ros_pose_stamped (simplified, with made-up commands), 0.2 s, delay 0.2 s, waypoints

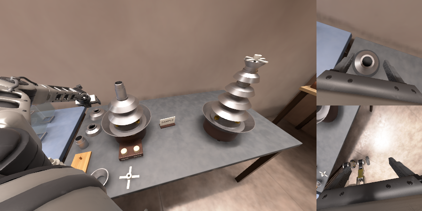R 386 -309 362, 0 0 -100, 0 -100 0, 110. L 386 772 111, 40 50 -77, 77 -63 -1, 85. Base. Head 31 38. Camera 113 45 574, 67 41 -61, 52 -85 0
right_pose: {position: {x: 0.3865, y: -0.3090, z: 0.3619}, orientation: {x: -1.000, y: 0.000, z: 0.000, w: 0.001}}
right_gripper: {position: 0.1100}
left_pose: {position: {x: 0.3863, y: 0.7718, z: 0.1115}, orientation: {x: -0.850, y: -0.402, z: -0.308, w: 0.149}}
left_gripper: {position: 0.0853}
base: {forward: 0.0000, left: 0.0000, turn_left: 0.000}
head: {pan: 0.549, tilt: 0.660}

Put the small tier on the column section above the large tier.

right_pose: {position: {x: 0.3868, y: -0.3086, z: 0.3620}, orientation: {x: -1.000, y: 0.000, z: 0.000, w: 0.001}}
left_pose: {position: {x: 0.3922, y: 0.7812, z: 0.0915}, orientation: {x: -0.848, y: -0.403, z: -0.309, w: 0.149}}
base: {forward: 0.0002, left: -0.0001, turn_left: -0.001}
